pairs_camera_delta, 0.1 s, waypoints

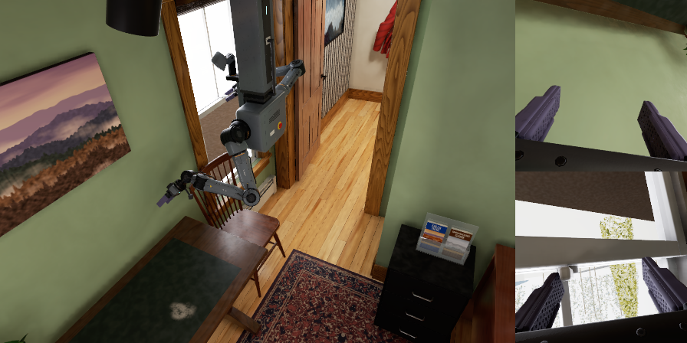R -228 -559 2403, -82 50 26, 11 60 -79, 94. L -525 173 1802, -70 70 15, -13 9 -99, 94. Base. Camera 2287, -8 -80 -60

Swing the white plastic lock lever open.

R: position x=-1 y=+13 z=-15 rotation rx=-1.0 ry=+0.3 rz=-0.4 | L: position x=+1 y=+1 z=-2 rotation rx=-0.1 ry=+0.6 rz=+0.0 | base forward=+0 left=+0 turn_left=+0.0
